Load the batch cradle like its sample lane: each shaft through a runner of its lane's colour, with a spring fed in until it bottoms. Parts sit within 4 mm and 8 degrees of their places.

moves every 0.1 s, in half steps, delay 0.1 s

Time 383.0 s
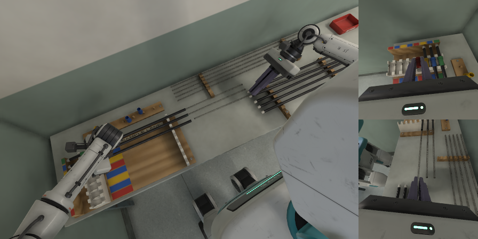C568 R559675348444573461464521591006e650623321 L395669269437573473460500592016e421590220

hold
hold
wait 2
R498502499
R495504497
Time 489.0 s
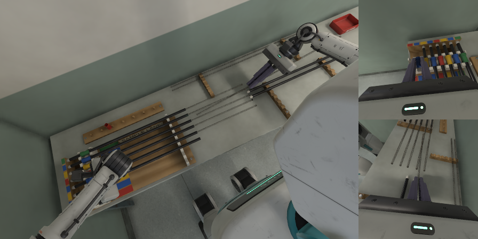C568 R561680357438572469454500589006e652621319 L404669249438573473460500592016e419590204

R523500446500506500500
R525500444498506499500
R525500444496504499500
R526500445494502498500
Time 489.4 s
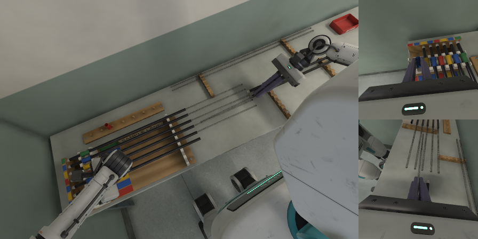C568 R567680345437572472459500591006e661612311 L404669249438573473460500592016e419590204

R526500445493500496500
R523498443491500496500
R514492454486500496500
R500482474481500492500
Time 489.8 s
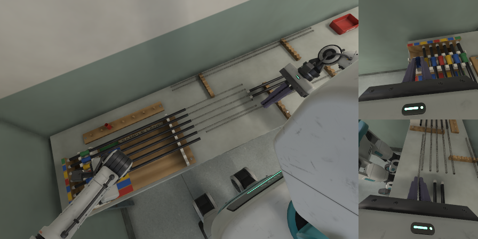C568 R572680332438572468460507592006e665605306 L404669249438573473460500592016e419590204

R489478488481500492500
R483484493486500496500
R482490495491500499500
R484496495
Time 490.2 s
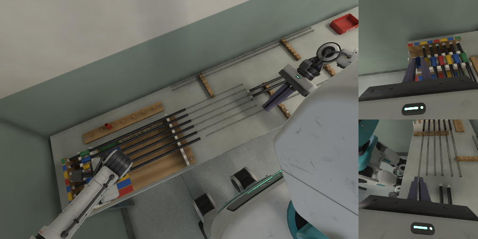C568 R569676330441570459461520590006e663610309 L404669249438573473460500592016e419590204

R489498495
hold
R498500499
hold
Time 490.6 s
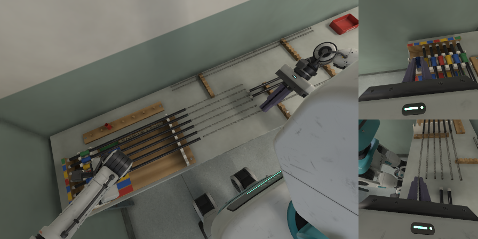C568 R567675329441569459461520590006e663610309 L404669249438573473460500592016e419590204

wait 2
R497502498
R495502497
R493502496
R491500496
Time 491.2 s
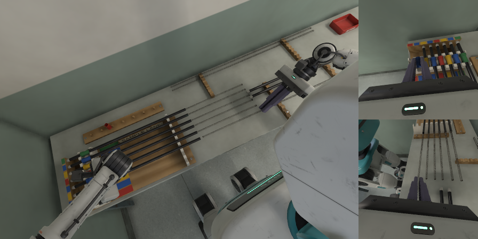C568 R567676328441569459461520590006e662610309 L404669249438573473460500592016e419590204

R491500496
R491500496
R491500496
R492500497
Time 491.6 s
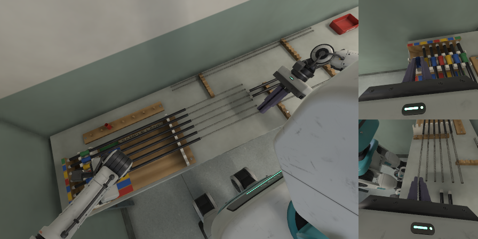C568 R564676327441569459461520590006e662612310 L404669249438573473460500592016e419590204

R492500497
hold
R498498499
hold
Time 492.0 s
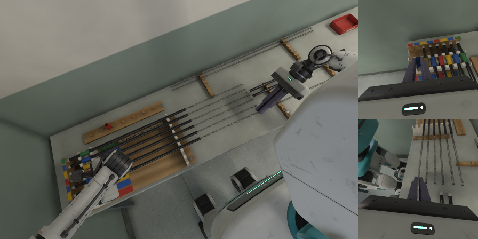C568 R563676327441569459461520590006e661612311 L404669249438573473460500592016e419590204

R500500500
hold
R497500498
R481500492 L500504500
R460498484501500498500 L500508500500502500500
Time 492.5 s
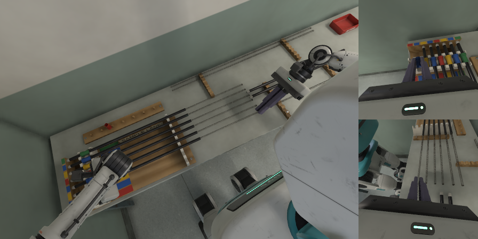C568 R562676326441569459461520590006e661613311 L404669249438573473460500592016e419590204

R443498474 L499510502
R428498467e469530530 L500508500499500502500
R414500463 L500506500497500508500
R405500459 L500504500494500513500
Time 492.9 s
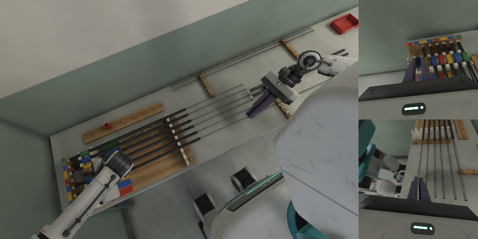C568 R548675320442570459461520590006e654620318 L404671249436572473460500592016e419591206

R401500457 L502504501494500513500
R403498458 L502504501495500511500
R403498458 L500506500497500508500
R405500459 L500508500
